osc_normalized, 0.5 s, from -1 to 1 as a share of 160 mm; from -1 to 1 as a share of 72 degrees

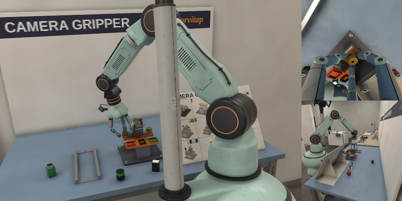R 421 253 102, 6 -22 -97, 24 -94 22, 36, tips 0 -26 147, 22 13 146, -23 13 147. Base. Camera -625 420 574, 92 -26 -30, -29 -96 -4

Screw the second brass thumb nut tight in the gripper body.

[-0.003, -0.001, -0.001, 0.000, -0.001, 0.062, 0.65, 0.000, 0.037, 0.000, -0.025, -0.020, 0.000, 0.030, -0.019, 0.000, 0.000, 0.000, 0.000]
